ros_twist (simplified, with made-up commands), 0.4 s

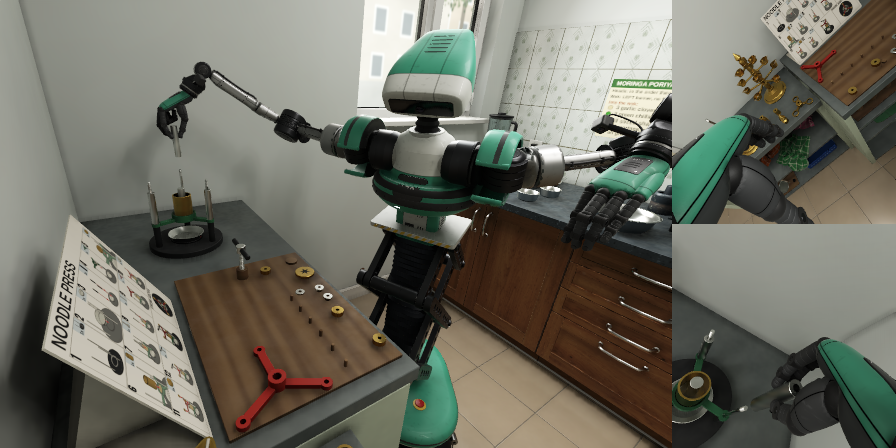R 375 -721 351, 0 0 -100, 87 -50 0, 12, tips 14 33 124, 24 59 125, 6 61 125, -10 42 56, -22 42 51. L 322 411 322, 1 0 -100, -87 50 -1, 96, tips 15 12 123, 21 -106 124, 4 -106 125, -13 -107 122, -28 -104 102. Base. Camera 1003 339 539, -77 -51 -39, -57 82 5

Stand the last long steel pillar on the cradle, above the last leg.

right_twist: {linear: {x: -0.001, y: -0.002, z: -0.016}, angular: {x: 0.00, y: 0.00, z: 0.00}}
right_gripper: {position: 0.000}
right_thumb: {thumb_x: 0.000, thumb_y: 0.000, thumb_z: 0.000}
right_index: {index_x: 0.000, index_y: 0.000, index_z: 0.000}
right_middle: {middle_x: 0.000, middle_y: 0.000, middle_z: 0.000}
right_ring: {ring_x: 0.000, ring_y: 0.000, ring_z: 0.000}
right_little: {little_x: 0.000, little_y: 0.000, little_z: 0.000}
left_twist: {linear: {x: 0.000, y: 0.000, z: 0.000}, angular: {x: 0.00, y: 0.00, z: 0.00}}
left_gripper: {position: 0.096}
left_thumb: {thumb_x: 0.000, thumb_y: 0.000, thumb_z: 0.000}
left_index: {index_x: 0.000, index_y: 0.000, index_z: 0.000}
left_middle: {middle_x: 0.000, middle_y: 0.000, middle_z: 0.000}
left_ring: {ring_x: 0.000, ring_y: 0.000, ring_z: 0.000}
left_little: {little_x: 0.000, little_y: 0.000, little_z: 0.000}
cmd_vel: {linear: {x: 0.000, y: 0.000}, angular: {z: 0.000}}
